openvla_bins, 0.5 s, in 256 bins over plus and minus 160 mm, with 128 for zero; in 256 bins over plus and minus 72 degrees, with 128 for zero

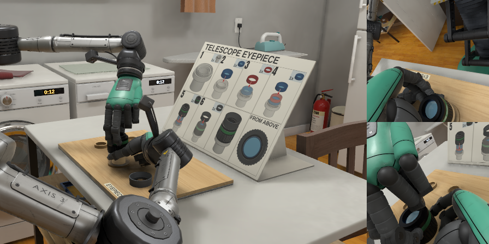R -150 71 983, -84 30 45, 38 -25 89, 25, tips 15 20 124, 15 77 125, 7 45 63, -10 43 56, -22 42 51. L -151 33 974, -2 95 30, 12 -29 95, 41, tips 15 -18 124, 24 -75 125, 6 -74 125, -10 -43 56, -22 -42 51. Camera 398, 3 -96 -29

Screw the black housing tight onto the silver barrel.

128 128 128 128 128 128 27 128 128 128 128 128 128 128 128 128 128 128 128 128 128 128 128 128 128 124 213 154 70 128 128 128 128 128 128 128 128 128 128 128 128 128 128 128
